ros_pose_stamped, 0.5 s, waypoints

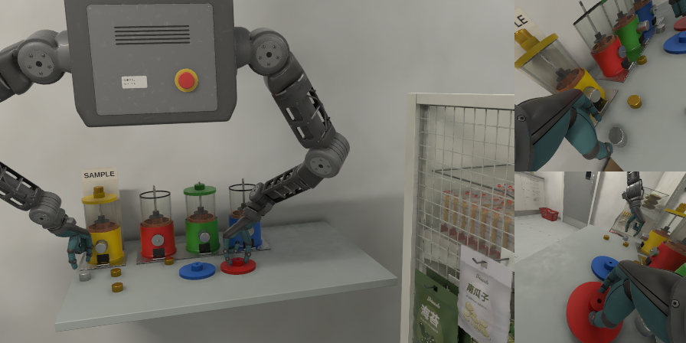R 316 -182 26, -27 -2 -96, -8 100 0, 22, tips 15 21 124, 15 72 125, 6 44 74, -10 40 66. L 335 300 55, -1 0 -100, -91 42 1, 29, tips 16 -16 124, 15 -77 126, 6 -43 74, -10 -40 66. Base. Camera -1067 -79 572, 97 -12 -19, -13 -99 -3
right_pose: {position: {x: 0.3163, y: -0.1816, z: 0.0259}, orientation: {x: 0.040, y: -0.990, z: 0.005, w: 0.134}}
right_gripper: {position: 0.0218}
right_thumb: {thumb_x: 0.0153, thumb_y: 0.0210, thumb_z: 0.1244}
right_index: {index_x: 0.0155, index_y: 0.0720, index_z: 0.1254}
right_middle: {middle_x: 0.0056, middle_y: 0.0437, middle_z: 0.0742}
right_ring: {ring_x: -0.0100, ring_y: 0.0401, ring_z: 0.0657}
left_pose: {position: {x: 0.3355, y: 0.2996, z: 0.0550}, orientation: {x: 0.539, y: -0.842, z: -0.003, w: 0.004}}
left_gripper: {position: 0.0289}
left_thumb: {thumb_x: 0.0156, thumb_y: -0.0162, thumb_z: 0.1242}
left_index: {index_x: 0.0152, index_y: -0.0770, index_z: 0.1255}
left_middle: {middle_x: 0.0064, middle_y: -0.0433, middle_z: 0.0740}
left_ring: {ring_x: -0.0098, ring_y: -0.0399, ring_z: 0.0657}
base: {forward: 0.0000, left: 0.0000, turn_left: 0.000}

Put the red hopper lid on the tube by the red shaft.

right_pose: {position: {x: 0.3167, y: -0.1816, z: 0.0266}, orientation: {x: 0.040, y: -0.990, z: 0.005, w: 0.134}}
right_gripper: {position: 0.0023}
right_thumb: {thumb_x: 0.0163, thumb_y: 0.0417, thumb_z: 0.1194}
right_index: {index_x: 0.0173, index_y: 0.0514, index_z: 0.1204}
right_middle: {middle_x: 0.0067, middle_y: 0.0438, middle_z: 0.0698}
right_ring: {ring_x: -0.0100, ring_y: 0.0405, ring_z: 0.0616}
left_pose: {position: {x: 0.3357, y: 0.2989, z: 0.0552}, orientation: {x: 0.539, y: -0.842, z: -0.002, w: 0.003}}
left_gripper: {position: 0.0287}
left_thumb: {thumb_x: 0.0154, thumb_y: -0.0160, thumb_z: 0.1242}
left_index: {index_x: 0.0153, index_y: -0.0772, index_z: 0.1255}
left_middle: {middle_x: 0.0064, middle_y: -0.0430, middle_z: 0.0727}
left_ring: {ring_x: -0.0098, ring_y: -0.0400, ring_z: 0.0653}
base: {forward: -0.0003, left: 0.0000, turn_left: 0.000}
